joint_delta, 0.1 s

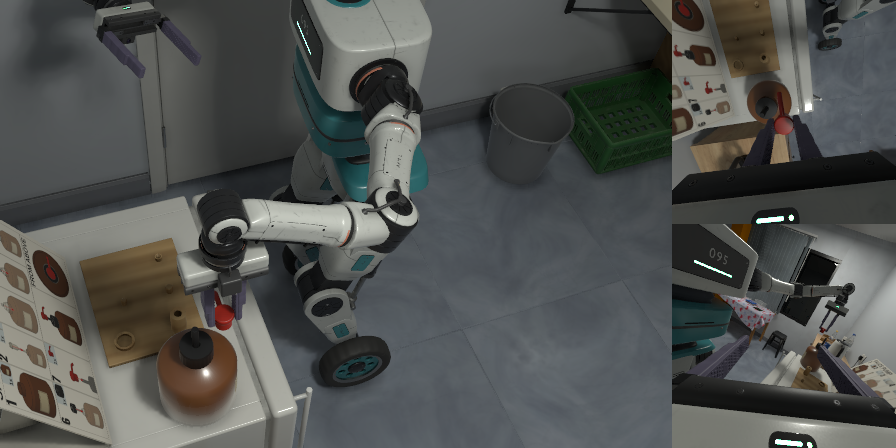R joints 50 32 -35 86 -44 87 -84, 415 -40 273, -41 91 -7, 86 41 30, 128. L joints 115 68 -90 66 -91 116 -89, 441 552 276, 0 0 -100, -100 -6 0, 33. Torso joints 373. Base. Camera 611 1289 1522, -26 -55 -79, -95 30 10

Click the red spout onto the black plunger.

R500500500499500500500500 L497492500489499497498490 B500500500
